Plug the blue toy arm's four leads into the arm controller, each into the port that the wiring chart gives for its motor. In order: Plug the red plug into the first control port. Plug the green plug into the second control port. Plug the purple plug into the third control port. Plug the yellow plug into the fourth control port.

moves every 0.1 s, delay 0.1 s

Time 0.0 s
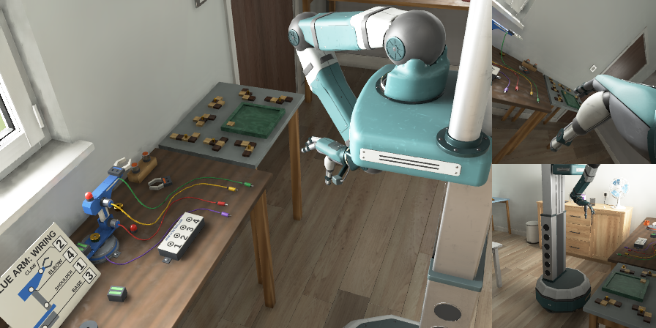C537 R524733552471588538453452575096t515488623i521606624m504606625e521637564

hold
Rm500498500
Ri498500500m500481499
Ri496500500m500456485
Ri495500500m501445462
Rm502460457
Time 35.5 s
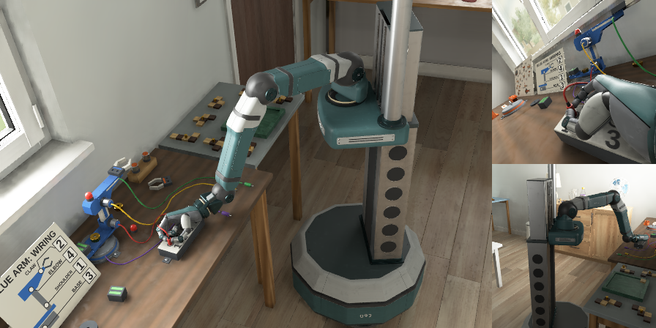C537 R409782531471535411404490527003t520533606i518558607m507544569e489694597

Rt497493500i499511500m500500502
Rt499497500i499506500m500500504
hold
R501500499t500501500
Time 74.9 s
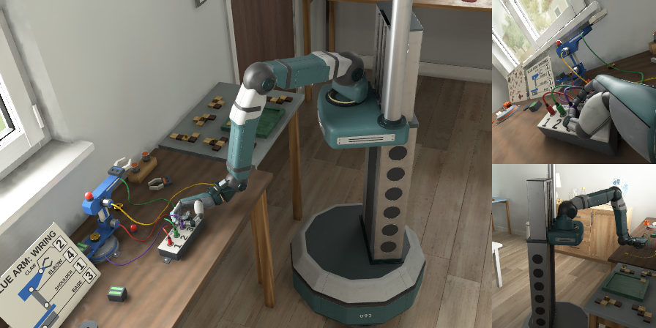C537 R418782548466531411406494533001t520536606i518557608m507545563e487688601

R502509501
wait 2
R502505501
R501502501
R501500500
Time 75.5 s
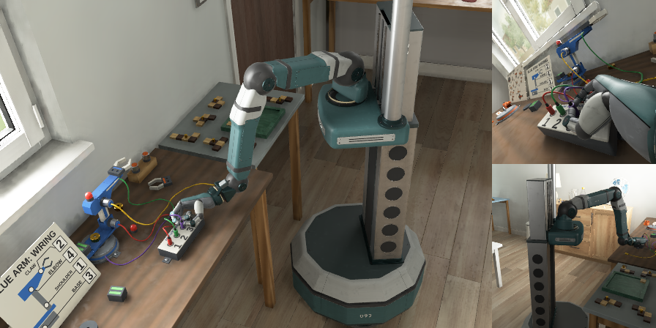C537 R418782548467532411406494533001t520536606i518557608m507545563e488687601

R501498500
hold
hold
Rt501517490i504483489
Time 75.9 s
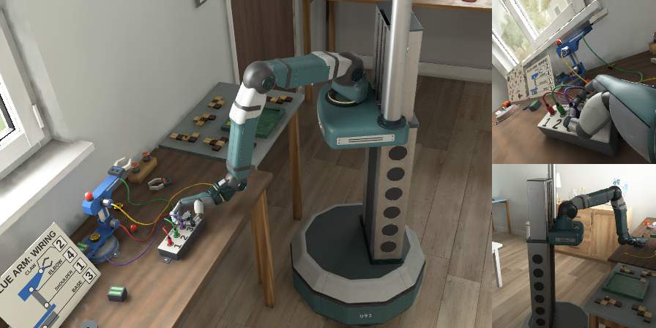C537 R418782548467532411406495533001t519536606i518557608m507545563e488686601

R500500500t500511494i502489492m500499502
Rt499501499i500500497m500498507
Rt498493501i499508499m499500508
Rt499492502i499509500m499500509
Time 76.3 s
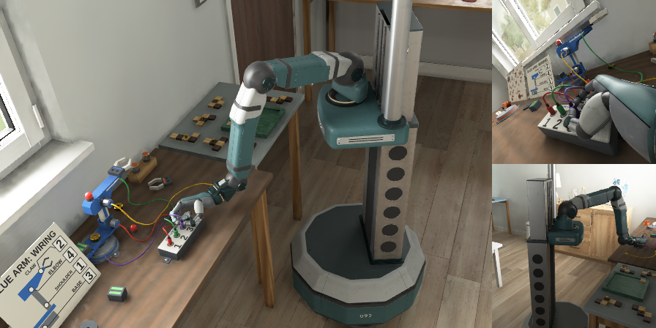C537 R418782548467532411406495533002t518534606i518560607m506544569e488686601

R500501500t499491502i499509501
Rt499496499i499506500
Rt500499499
hold
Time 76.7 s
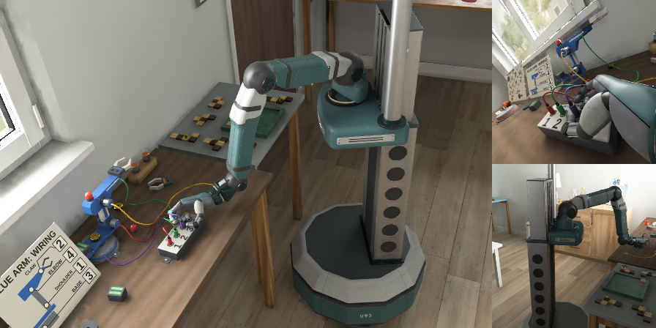C537 R418782548467532411406495533015t517527607i517569608m506544574e488687601

R501499502
R503496506i500499500
R505492511500501499500
R508488516500502498500i500498500
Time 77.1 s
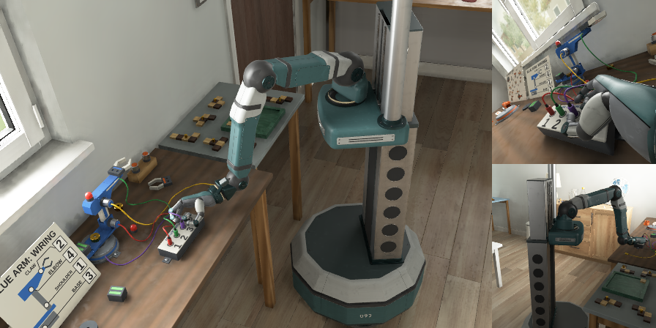C537 R419780550466532412406495534014t517527607i517569607m506544574e488684602

R512486518501502495500
R519485516501502489500i500498500
R523486512502502484500
R521488509503502481500
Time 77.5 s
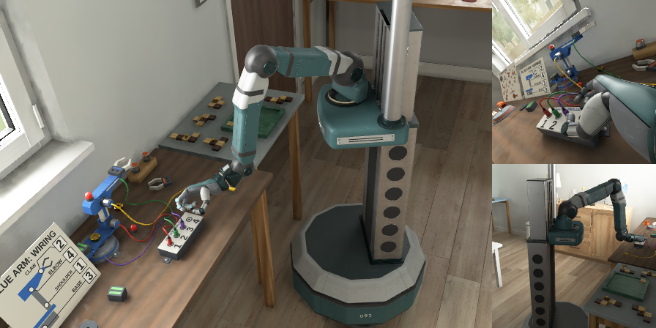C537 R427774557470540413408511537013t518527607i517567608m506544574e492671605

R517491508503503481500
R513494509503504481500
R511496510504505481500
R509496511504505482500
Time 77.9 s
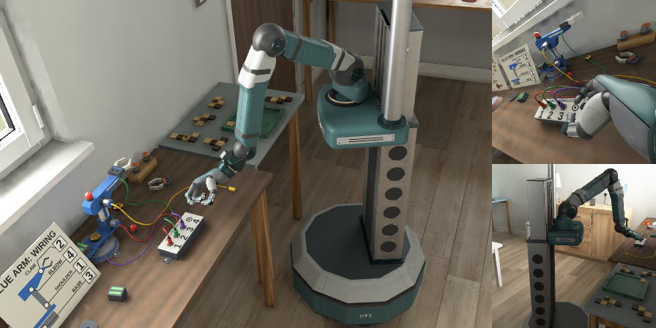C537 R432772561476549416415531543013t518527607i517567608m506544574e498658609

R508497512504506482500
R507497512504506482500
R507497512504507482500
R507497512505507483500
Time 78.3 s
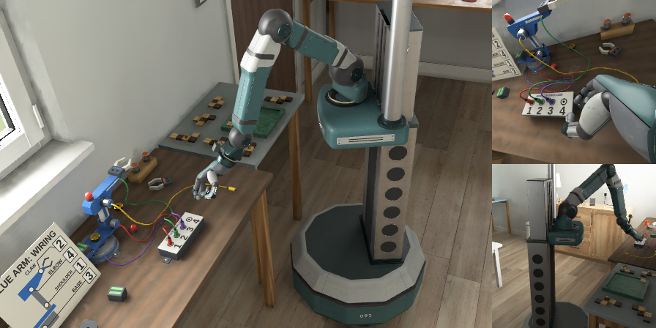C537 R436772566482558421430549552013t518527607i517567608m506544574e503651613

R506498512505507483500
R505498512505507483500
R505498512505508483500
R506498513506508483500
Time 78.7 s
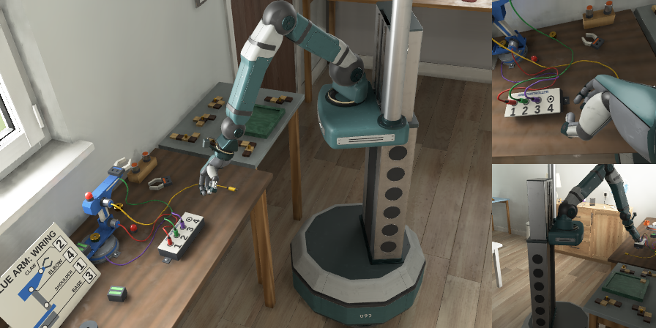C537 R439771571489567426450560562013t518527607i517567608m506544574e506647616

R506498512506508483500
R506498512506508484500
R505499512506508484500
R505499512507509484500
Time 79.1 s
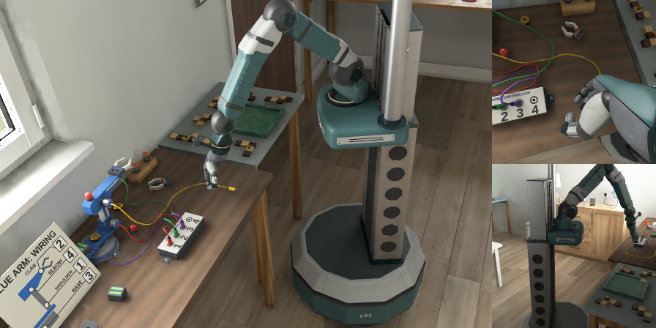C537 R442771577498575434476563573013t518527607i517567608m506544574e506646617

R506500512507509484500
R506500512507509485500
R506501512508509485500
R506503512508509485500
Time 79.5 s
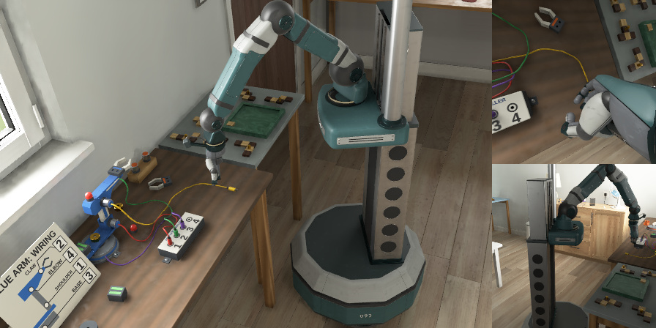C537 R445771582505581441497559581013t518527607i517567608m506544574e503649617

R506504512508509485500
R506505512509509485500
R506506512509509485500
R506509513509508486500
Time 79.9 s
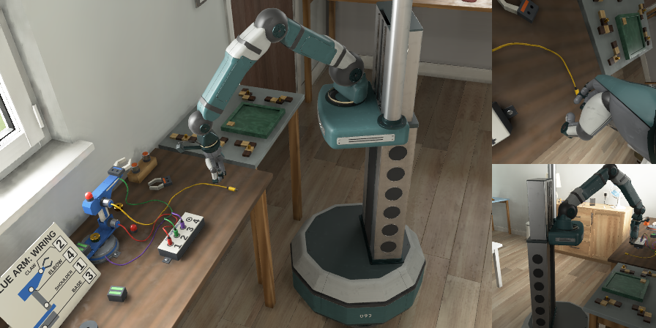C537 R448773587516585450520547586013t518527607i517567608m506544574e497655616

R507511513509508486500
R507512513510509486500
R507513513510509486500
R507514513510508487500
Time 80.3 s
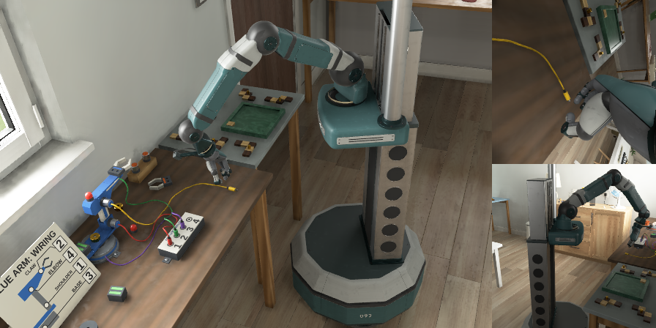C537 R451778593528587459539529587013t518527607i517567608m506544574e491664615

R507515513510508487500
R507514513511508486500
R506513513511507487500
R505510510508505490500
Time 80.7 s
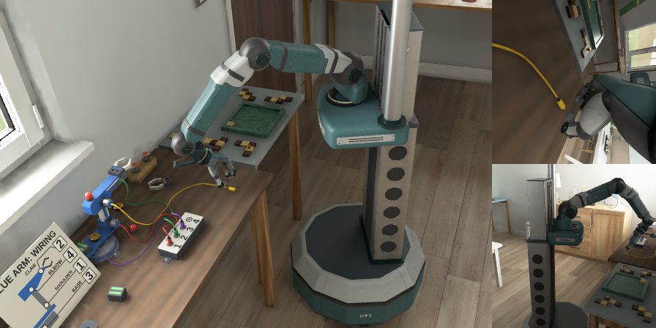C537 R455784599542585469553505584013t518527607i517567608m506544574e484677615

R503507506505503494500
hold
R501501501
R500500501500500500500
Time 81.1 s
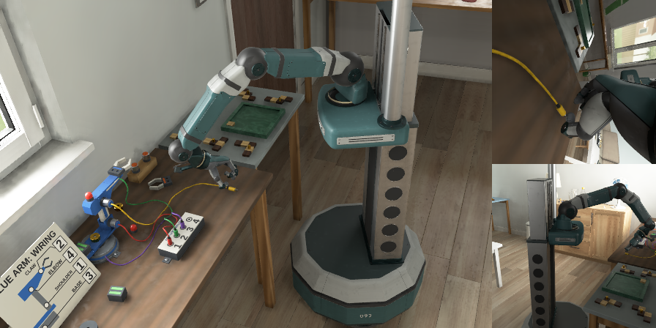C537 R456785600544585471555500583013t518527607i517567608m506544574e483681615

R500500500
hold
hold
hold
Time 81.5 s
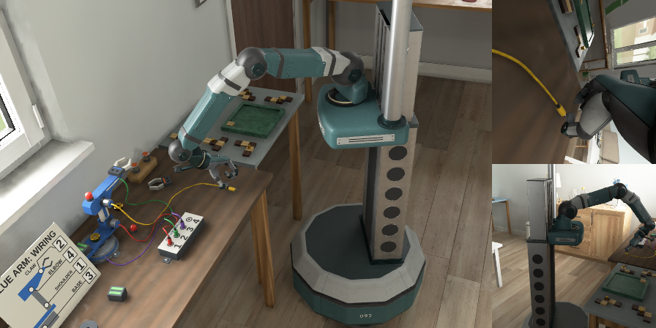C537 R456785600544585471555500583013t518527607i517567608m506544574e483681615

R500507499
R499513497
R499516497
R500514499500500500500
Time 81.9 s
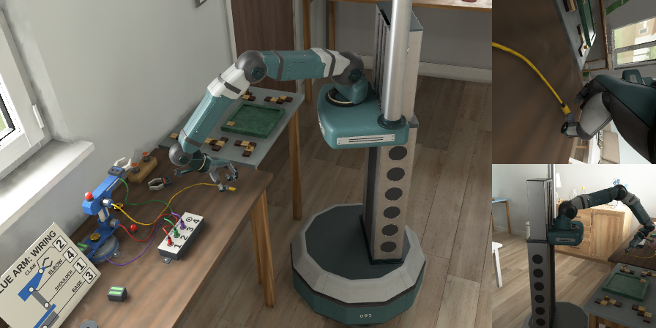C537 R456791600545585471555500584013t518527607i517567608m506544574e482685614

R500511500
R500508500
R500505500
R500502500
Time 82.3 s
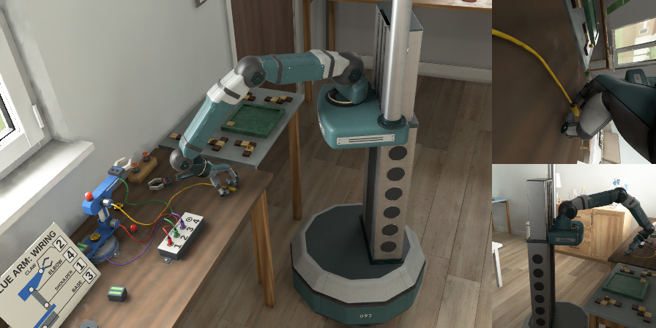C537 R456793599544585471555500584013t517527606i517567607m506544574e481688613

hold
hold
Rt500504500i500495500
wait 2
Rt501502500i501496500
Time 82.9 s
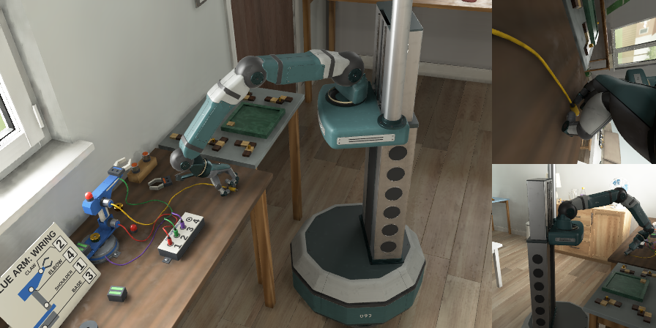C537 R456793599544585471555500584008t517531606i518564607m506544574e481688613

Ri500496500
Rt500498501i500496501
Rt500497501i500496501
Ri500496501
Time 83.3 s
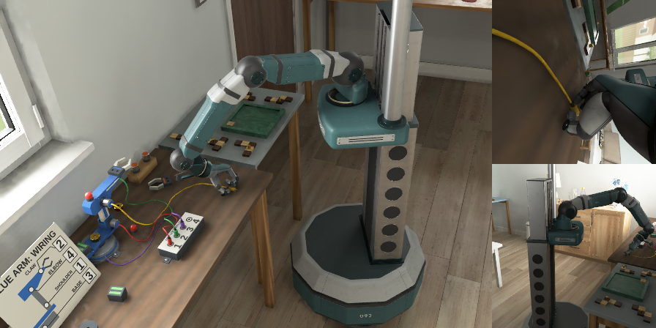C537 R456793600544585471555500584007t517530606i518560607m506544574e481688613

Ri500495500
Rt500501500i500499500
Rt501505499i501497499m500500499
Rt501507497i501495497m500500497
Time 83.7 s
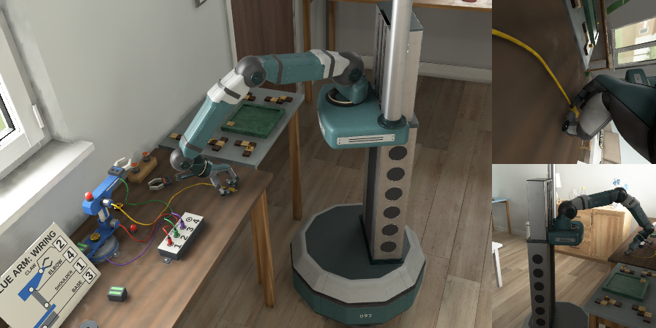C537 R456793599544585471555500584005t517531606i518558607m506544574e481688613

R500500500t501507497i501494497
R500497500t501506498i501494498m500500497
R500493500t501505499i501495499m500500497
R500488501t500502499i500497499m500500497
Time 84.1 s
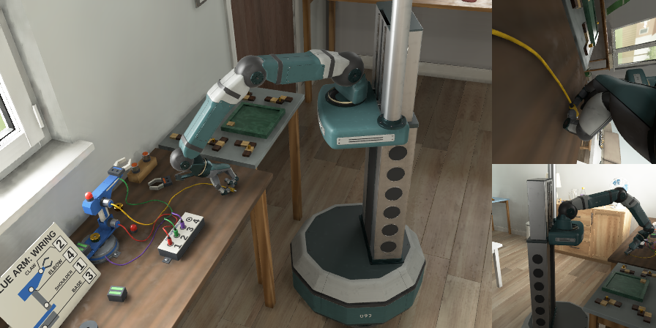C537 R456792599544585471555500584002t518534606i519557607m506544570e481687613

R500485501t500501499i500498499m500500497
R500485500m500500497
R500489500m500500497
hold
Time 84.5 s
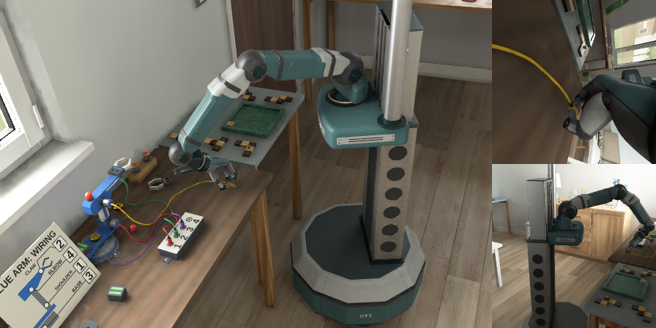C537 R456786600544585471555500584002t518534606i518558608m506544566e483682614

hold
hold
R499497497497498503500t500503498i501495497
R497493494494496507500t500506497i502493496
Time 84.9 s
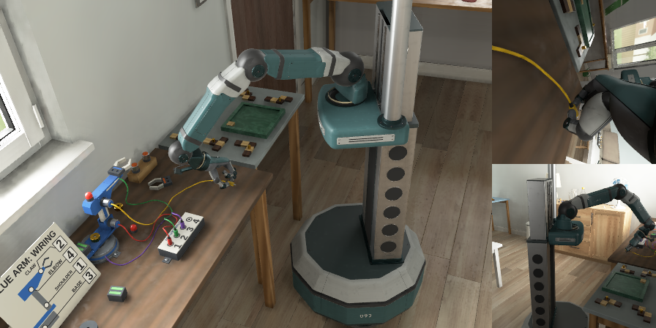C537 R455786599543585470554502584002t518534606i518558607m506544565e483681614

R496489491491494510500m500501499
R495488489490493513500t500507497i502491496m500501498
R495487488489492514500i501491496
R495487487489492514500t500508497i500491495
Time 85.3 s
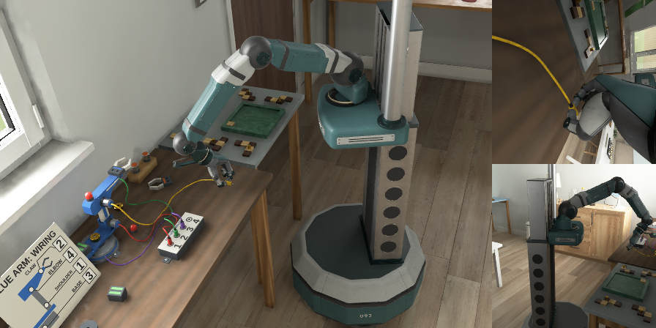C537 R453781595532587462543522587002t518534606i520557608m506545564e488669614

R494487488490492514500t500507497i500492495
R494488488490492514500
R495488488490491514500
R495488488490491514500
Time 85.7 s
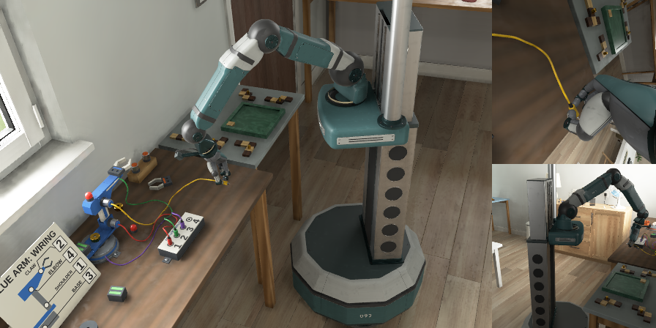C537 R450776589519586452526542587002t518534606i519557608m506545563e495658615

R494490488491491514500t501509495i502490494
R494492489491491515500t501509496i502491495
R495493489491491515500t500508496i501492495m500500499
R495494489492491515500i501492495
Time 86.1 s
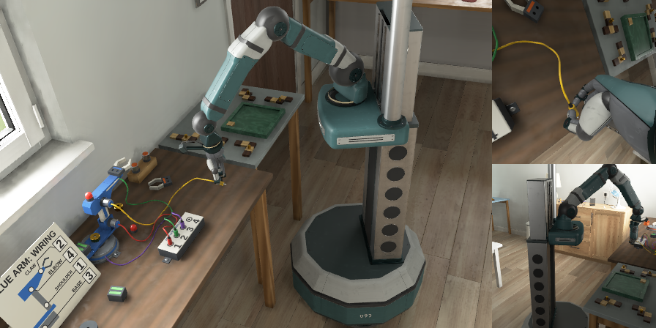C537 R447773584509582443504556582002t518534606i519557608m506545563e502650617

R495496489492491515500t500509496i501490494
R495498489492491515500t501507497i502492495
R495498489492491516500t501508496i502491494
R494498489493492516500i502492495
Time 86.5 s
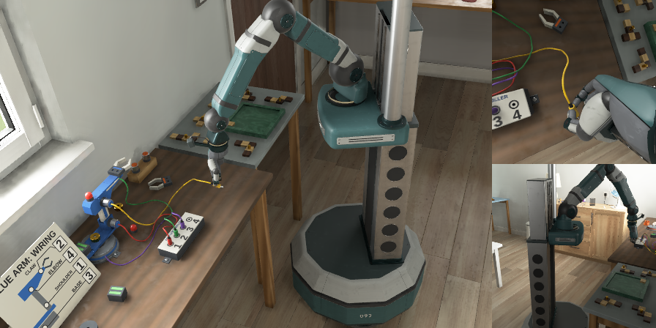C537 R445771579499576435480563575002t518534606i519557608m506545562e506646617

R494499489493492516500t500509495i502490494
R495501489494492516500t500511494i502489493
R495501489494491516500t501513494i502487492
R495501489494492517500t501514492i502486490
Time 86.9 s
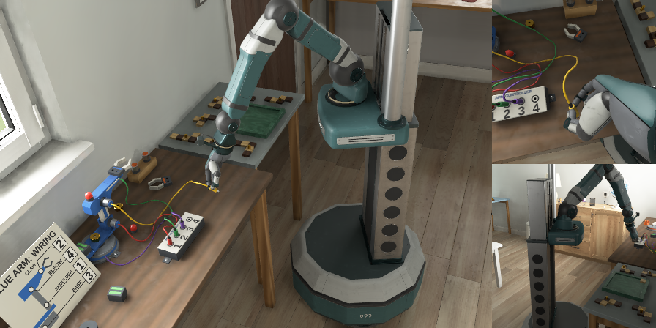C537 R442771574491569428456562565002t518534606i519557608m506545562e507646617

R495502489494492517500t501516491i503484489
R495502489495492517500t501514492i502486490
R494501489495493517500t502516491i502484489
R494501489495493517500
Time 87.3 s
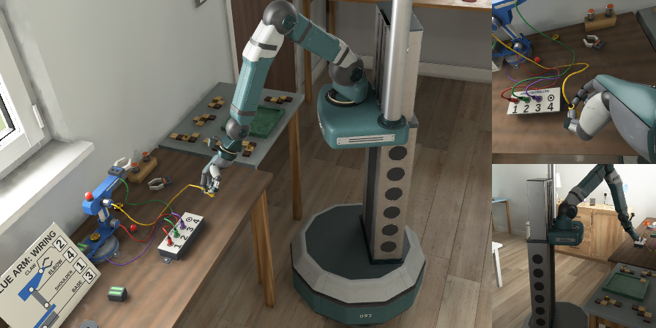C537 R439771569483561422435553555001t517534606i520557608m506545562e505648615

R495502489495493518500
R495502489496493518500
R494502489496494518500
R493503489496494518500
